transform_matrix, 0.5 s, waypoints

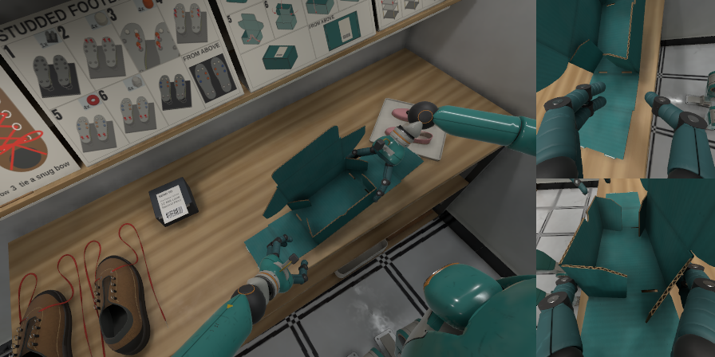R 500 -93 906, -2 73 -68, 100 3 1, 126, tips 0 -72 146, 12 77 144, -12 77 144. L 413 186 887, 36 -66 -66, -93 -19 -32, 54, tips 0 36 145, 12 -35 147, -12 -35 147. Base. Camera 203 298 1636, 51 -19 -84, -48 -87 -10
right matrix: -0.030 0.999 -0.018 0.500 0.679 0.034 0.734 -0.093 0.734 0.010 -0.679 0.906; gripper: 0.126; thumb: 0.000 -0.072 0.146; index: 0.012 0.077 0.144; middle: -0.012 0.077 0.144
left matrix: -0.086 -0.929 0.359 0.413 -0.723 -0.190 -0.664 0.186 0.685 -0.316 -0.656 0.887; gripper: 0.054; thumb: 0.000 0.036 0.145; index: 0.012 -0.035 0.147; middle: -0.012 -0.035 0.147
base: 0.000 0.000 0.000

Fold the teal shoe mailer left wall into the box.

right matrix: -0.016 1.000 -0.021 0.501 0.590 0.027 0.807 -0.104 0.807 0.001 -0.591 0.882; gripper: 0.116; thumb: 0.000 -0.051 0.150; index: 0.012 0.063 0.149; middle: -0.012 0.056 0.151
left matrix: -0.144 -0.832 0.536 0.389 -0.742 -0.268 -0.615 0.199 0.655 -0.486 -0.578 0.895; middle: -0.012 -0.035 0.146
